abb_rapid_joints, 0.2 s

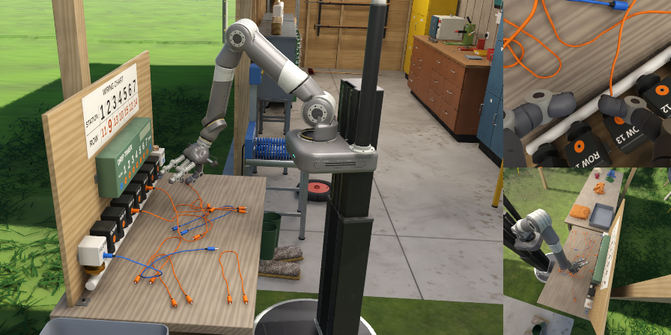R joints 21 44 -11 122 -65 -32 12, 559 -192 150, 47 12 -87, 61 68 42, 22, tips 0 -24 158, 30 123 158, 0 22 160, -30 125 156. Torso joints 943. Base. Camera 589 1739 1005, -15 -91 -38, -99 15 3
MoveAbsJ [21.3,44.1,-11.1,122.0,-65.0,-32.3,12.4], vmax, fine, tool0;
g_MoveTo 22.4;
Set_thumb [0.0,-23.9,157.9];
Set_index [30.3,123.3,158.4];
Set_middle [0.0,21.8,159.9];
Set_ring [-30.3,125.1,156.3];
Set_torso [942.7];
Set_base [0.0,0.0,0.0];

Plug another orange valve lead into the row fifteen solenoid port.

MoveAbsJ [15.9,44.5,-13.5,124.5,-56.6,-24.9,13.5], vmax, fine, tool0;
g_MoveTo 22.2;
Set_thumb [0.0,-23.8,158.4];
Set_index [30.3,124.9,156.7];
Set_middle [0.0,21.9,159.8];
Set_ring [-30.3,124.9,157.0];
Set_base [0.1,0.0,0.0];
